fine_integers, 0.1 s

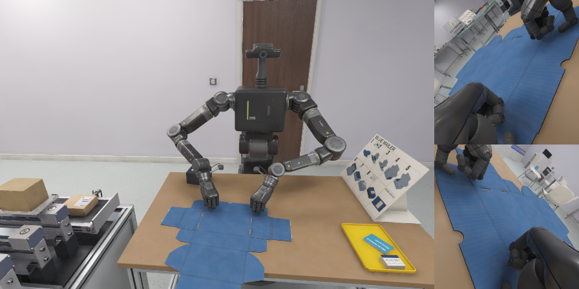R 461 -204 0, 8 4 -100, 83 56 9, 6, tips 11 20 105, 20 38 69, 6 44 74, -10 40 66, -22 39 60. L 463 0 1, 10 -7 -99, -80 59 -13, 2, tips 16 -24 105, 20 -37 68, 6 -44 74, -10 -41 66, -21 -39 60. Base. Camera 1407 0 727, -91 -17 -37, -17 98 -3
46097,-20366,-50,14504,27249,1069,603,1081,1961,10539,2010,3770,6868,609,4357,7431,-1007,4035,6590,-2156,3884,5977,46312,-18,69,-13901,27452,-1752,199,1602,-2374,10539,2008,-3742,6828,580,-4404,7391,-1012,-4053,6625,-2109,-3924,5962,0,0,0

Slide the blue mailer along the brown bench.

43139,-16203,-907,14560,27321,1211,858,1600,1684,10672,2008,3721,6893,610,4359,7441,-1030,3989,6583,-2086,3875,5901,43374,4231,-775,-14076,27492,-1540,780,1569,-1731,10659,2006,-3744,6819,579,-4400,7327,-1022,-4034,6537,-2134,-3921,5885,8,-2,0
